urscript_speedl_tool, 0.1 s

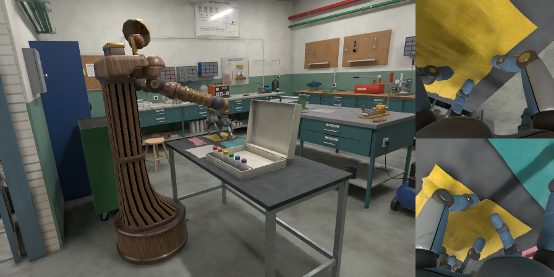R 131 571 2175, 0 100 0, -92 -1 -40, 39, tips 0 -29 179, 144 0 160, 0 29 179, -146 0 158. L 22 571 2347, 0 100 0, -94 0 -33, 55, tips 0 30 179, 146 0 157, 0 -45 179, -146 0 158. Base. Camera 590, -1 26 97, 100 5 0

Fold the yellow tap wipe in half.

speedl(in_tool([0.000, 0.000, 0.000, 0.00, 0.00, 0.00]), a=5) # right
rq_move(209) # right
set_thumb([0.000, 0.017, 0.000]) # right
set_index([0.000, 0.000, 0.000]) # right
set_middle([0.001, 0.024, 0.002]) # right
set_ring([0.000, 0.000, 0.000]) # right
speedl(in_tool([0.000, 0.000, 0.000, 0.00, 0.00, 0.00]), a=5) # left
rq_move(188) # left
set_thumb([0.000, 0.000, 0.000]) # left
set_index([0.000, 0.000, 0.000]) # left
set_middle([0.000, 0.000, 0.000]) # left
set_ring([0.000, 0.000, 0.000]) # left
set_base([0.000, 0.000, 0.00])
